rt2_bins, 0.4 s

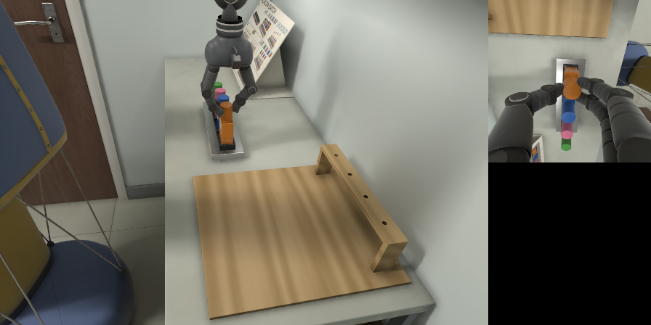R 650 131 143, 0 0 -100, -96 -27 0, 19, tips 0 -20 175, 15 22 178, -15 20 178. Base. Camera 739 -586 531, -4 78 -62, 99 9 5

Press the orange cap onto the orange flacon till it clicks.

0 128 128 126 128 128 128 248 128 128 128 128 128 128 128 128 128 128 128 128
